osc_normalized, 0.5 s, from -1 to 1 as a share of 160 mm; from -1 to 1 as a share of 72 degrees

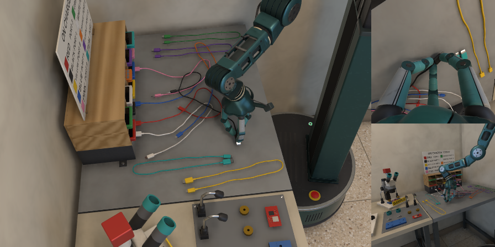R 257 304 36, -2 19 -98, 68 72 13, 12, tips 0 -8 153, 22 12 157, -9 5 154. Base. Camera 245 1081 1058, 13 -61 -78, -99 -14 -6

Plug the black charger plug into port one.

[0.299, 0.055, 0.276, 0.223, -0.198, -0.188, 1.00, 0.000, 0.000, 0.000, 0.000, 0.000, 0.000, 0.000, 0.000, 0.000, 0.000, 0.000, 0.000]
